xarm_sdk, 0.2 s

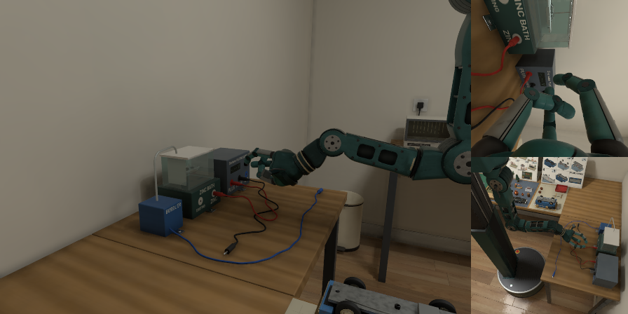R 544 -104 125, 88 -46 -13, -15 -52 84, 25, tips 0 30 107, 14 8 153, -14 8 153. Base. Camera 373 749 354, 24 -94 -23, -97 -25 -1
arm.set_servo_cartesian([544.0, -103.7, 124.6, 98.6, -31.6, 57.8])
arm.set_gripper_position(144)
arm.move_thumb(0.0, 30.0, 106.6)
arm.move_index(14.0, 8.1, 152.5)
arm.move_middle(-14.2, 8.2, 152.9)
base.move(0.0, 0.0, 0.0)

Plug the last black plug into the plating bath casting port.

arm.set_servo_cartesian([541.2, -69.4, 102.2, 119.2, -45.7, 44.6])
arm.set_gripper_position(143)
arm.move_index(13.4, 7.5, 151.7)
arm.move_middle(-14.0, 8.2, 152.9)
